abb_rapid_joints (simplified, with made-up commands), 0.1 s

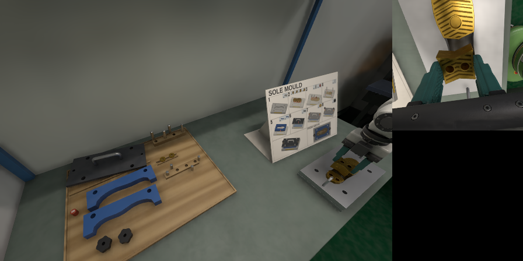R joints 116 103 -117 115 91 -60 -88, 479 -464 93, 0 0 -100, -99 11 0, 47. Torso joints 462. Base. Head -35 42. Camera 511 147 540, 61 -42 -67, -57 -82 0
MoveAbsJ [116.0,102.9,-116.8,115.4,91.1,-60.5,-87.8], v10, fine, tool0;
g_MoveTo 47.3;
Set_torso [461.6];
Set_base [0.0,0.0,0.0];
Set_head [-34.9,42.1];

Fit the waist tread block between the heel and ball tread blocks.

MoveAbsJ [116.7,102.5,-117.3,114.2,90.9,-60.2,-89.5], v100, fine, tool0;
g_MoveTo 37.6;
Set_torso [462.7];
Set_head [-34.8,42.1];
